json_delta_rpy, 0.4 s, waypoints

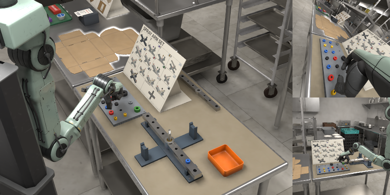R 513 50 82, 6 2 -100, 95 31 6, 12, tips 22 35 128, 23 78 130, 8 52 89, -13 49 79. Base. Camera -636 -864 1265, 66 42 -62, 50 -86 -4

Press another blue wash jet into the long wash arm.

{"arm": {"position": {"x": 21.4, "y": 39.7, "z": -22.5}, "rotation": {"roll": 0.4, "pitch": -0.5, "yaw": 0.0}, "thumb": {"thumb_x": -0.1, "thumb_y": 0.0, "thumb_z": 0.0}, "index": {"index_x": -0.7, "index_y": -0.8, "index_z": 0.1}, "middle": {"middle_x": 0.0, "middle_y": 0.0, "middle_z": -0.3}, "ring": {"ring_x": 0.0, "ring_y": -0.1, "ring_z": -0.1}}}
